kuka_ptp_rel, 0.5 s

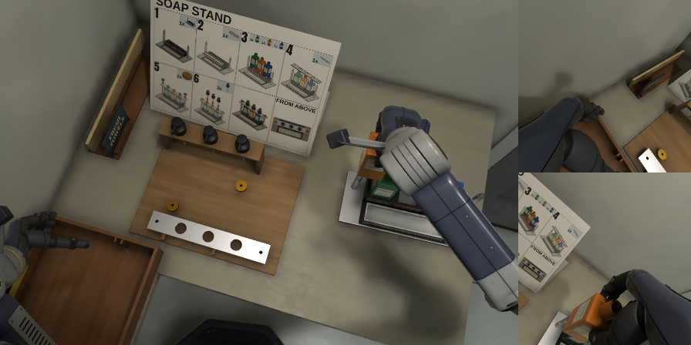R joints 59 82 -81 103 56 -77 51, 534 -265 297, 0 -1 -100, 99 -14 0, 43, tips 15 17 124, 24 75 125, 6 75 125, -10 42 56, -22 42 51. L joints 39 -8 6 134 22 -98 44, 340 303 197, 36 -56 -75, -44 -81 39, 96, tips 15 12 123, 21 -106 124, 4 -106 125, -13 -107 122, -28 -104 102. Torso joints 670. Base. Camera 173 -94 1072, 35 5 -94, 11 -99 -1

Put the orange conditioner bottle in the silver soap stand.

R: PTP_REL {A1 11.35, A2 -2.67, A3 0.67, A4 -9.01, A5 6.26, A6 8.75, A7 -20.40}
R: GRIP(28.3)
L: PTP_REL {A1 -0.04, A2 0.15, A3 -0.04, A4 -0.02, A5 -0.06, A6 -0.12, A7 0.09}
